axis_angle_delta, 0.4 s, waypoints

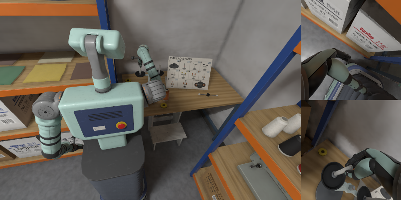R 569 -250 1022, -1 1 -100, 99 -10 -1, 4, tips 11 32 104, 20 49 105, 5 48 105. L 195 261 505, 7 -90 -43, -42 -42 81, 81, tips 13 10 103, 18 -89 104, 3 -89 105. Base. Camera -460 -79 1657, 68 -19 -70, -21 -98 6

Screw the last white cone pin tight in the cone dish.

right position: 0.2 0.0 0.1; rotation: -0.01 -0.01 -1.00 48.8; gripper: 0.0; thumb: 0.5 1.6 -0.6; index: -0.2 -1.0 -0.3; middle: 0.0 -0.9 -0.4
left position: 0.0 0.0 0.0
base: 0.0 0.0 0.0
